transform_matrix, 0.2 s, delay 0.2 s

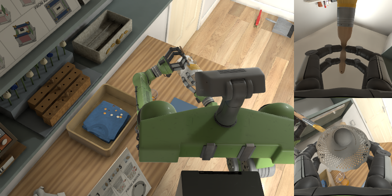R 661 -33 286, 90 42 14, 42 -73 -54, 112, tips 18 -64 147, 18 64 147, -18 64 147, -18 -62 147. L 656 34 466, 34 -84 42, 93 38 1, 6, tips 18 12 130, 18 -10 131, -18 -14 131, -18 14 129. Base. Camera -527 263 1606, 62 -3 -78, 0 -100 3
right matrix: 0.123 0.423 0.898 0.661 -0.541 -0.729 0.418 -0.033 0.832 -0.537 0.140 0.286; gripper: 0.112; thumb: 0.018 -0.064 0.147; index: 0.018 0.064 0.147; middle: -0.018 0.064 0.147; ring: -0.018 -0.062 0.147
left matrix: 0.173 0.925 0.337 0.656 -0.388 0.379 -0.840 0.034 -0.905 0.015 0.425 0.466; gripper: 0.006; thumb: 0.018 0.012 0.130; index: 0.018 -0.010 0.131; middle: -0.018 -0.014 0.131; ring: -0.018 0.014 0.129
base: 0.000 0.000 0.000

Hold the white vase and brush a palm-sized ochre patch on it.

right matrix: 0.153 0.416 0.896 0.661 -0.604 -0.679 0.418 -0.034 0.782 -0.605 0.148 0.287; gripper: 0.097; thumb: 0.017 -0.038 0.150; index: 0.020 0.022 0.148; middle: -0.016 0.021 0.148; ring: -0.017 -0.026 0.148
left matrix: 0.157 0.928 0.338 0.647 -0.349 0.372 -0.860 0.029 -0.924 0.017 0.382 0.473; gripper: 0.000; thumb: 0.018 0.004 0.124; index: 0.018 0.001 0.125; middle: -0.018 0.000 0.124; ring: -0.018 -0.003 0.119
